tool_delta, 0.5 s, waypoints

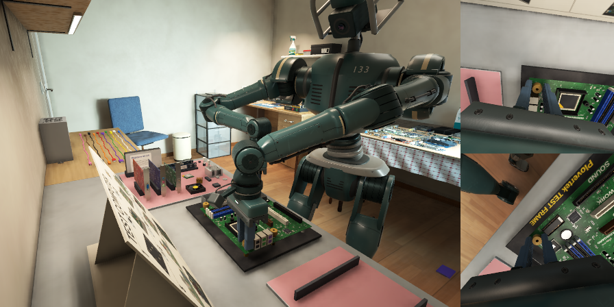R 93 387 816, 1 100 0, -2 0 -100, 19. L 39 387 533, 1 100 0, -42 0 91, 23. Base. Camera 443, 0 31 95, 100 -1 0

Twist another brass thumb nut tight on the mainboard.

R501501499500500637492 L500502500500499556501
